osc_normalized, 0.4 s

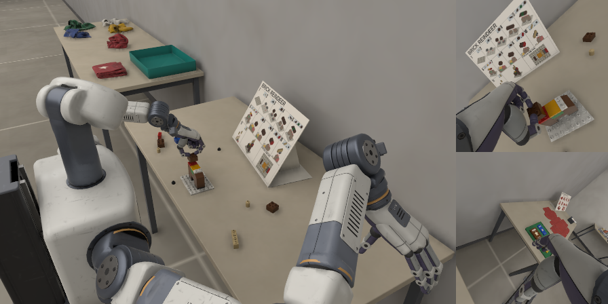R 498 -439 328, 0 0 -100, 42 -91 0, 96, tips 15 -12 123, 21 106 124, 4 106 125, -13 107 122, -28 104 102. L 452 410 108, 0 0 -100, -100 6 0, 8, tips 18 -30 107, 18 -61 109, 7 -45 63, -10 -42 56, -22 -41 51. Base. Camera 25 -700 853, 39 75 -53, 88 -48 -2

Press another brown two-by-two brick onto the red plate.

[0.000, 0.000, 0.000, 0.000, 0.000, 0.000, -1.00, 0.000, 0.000, 0.000, 0.000, 0.000, 0.000, 0.000, 0.000, 0.000, 0.000, 0.000, 0.000, 0.000, 0.000, 0.000, -0.004, -0.006, -0.026, 0.000, 0.000, 0.000, 1.00, -0.005, 0.028, 0.012, -0.006, -0.021, 0.014, 0.000, -0.001, 0.000, 0.003, -0.009, -0.002, 0.003, -0.005, -0.006, 0.000, 0.000, 0.000]
